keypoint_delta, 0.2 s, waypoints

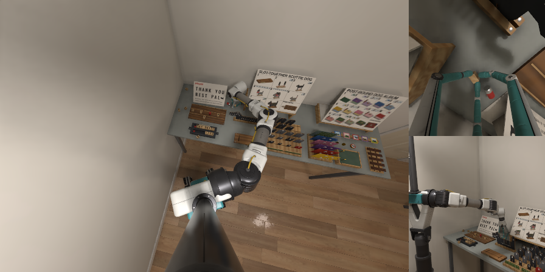R 282 1124 739, 6 99 11, -100 6 4, 19, tips 0 -18 199, 9 5 197, -15 11 199. Base. Camera 1145, 0 93 36, 100 0 0

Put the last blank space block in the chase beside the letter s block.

R495473499486500499515498498t500504499i500500500m504493498 B500500500
